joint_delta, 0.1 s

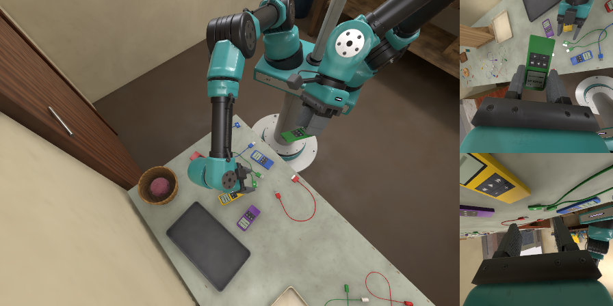R joints -11 64 65 22 74 60, 677 -10 57, -41 57 -71, -81 -59 0, 58. L joints -27 15 128 -81 33 38, 565 90 331, 63 1 -78, -61 -62 -50, 39. Camera 913 72 805, -37 -23 -90, -48 88 -3

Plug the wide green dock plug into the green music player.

R495499513503487499478 L500500500500500500490
